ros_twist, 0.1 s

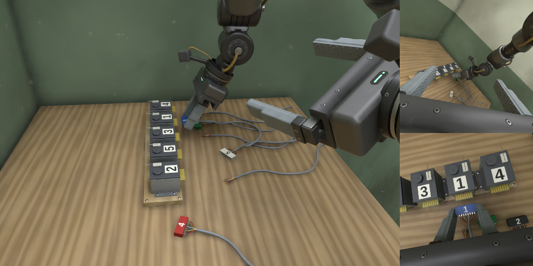R 514 -334 43, 48 -3 -87, -5 -100 1, 38. L 444 -3 287, 37 -91 -17, -80 -40 44, 110. Base. Camera 621 313 428, -17 -82 -54, -98 19 3

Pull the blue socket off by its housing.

right_twist: {linear: {x: 0.000, y: 0.000, z: 0.000}, angular: {x: 0.00, y: 0.00, z: 0.00}}
right_gripper: {position: 0.000}
left_twist: {linear: {x: 0.000, y: 0.000, z: 0.000}, angular: {x: 0.00, y: 0.00, z: 0.00}}
left_gripper: {position: 0.110}
cmd_vel: {linear: {x: 0.000, y: 0.000}, angular: {z: 0.00}}
